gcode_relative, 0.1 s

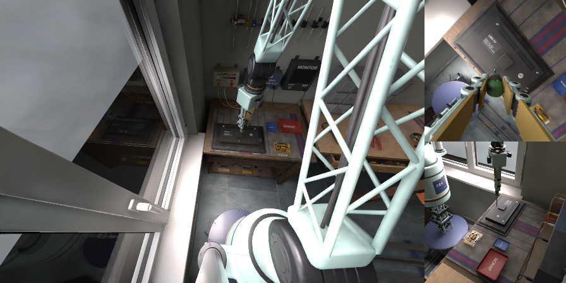R 602 82 244, 0 0 -100, 65 -76 0, 31. Camera 49 217 882, 54 5 -84, 9 -100 0

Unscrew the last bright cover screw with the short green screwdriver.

G91 G1 X0.0 Y-0.1 Z0.0 A0.0 B0.0 C8.8 S0.4
